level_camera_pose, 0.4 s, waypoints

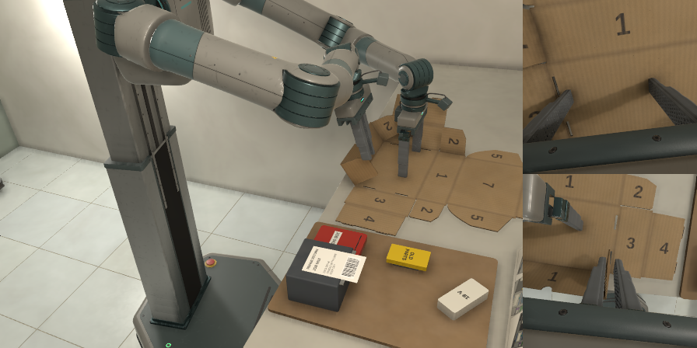R 202 730 1150, 23 97 -8, -47 4 -88, 14. L 339 828 1249, 0 100 0, -48 0 -88, 127. Base. Camera 843, -6 55 83, 100 10 0
R550683538523597492453504412014 L585707562500600500452500412127 B500500500

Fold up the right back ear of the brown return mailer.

R563690513508600503452506412070 L585710562500600499452499412128
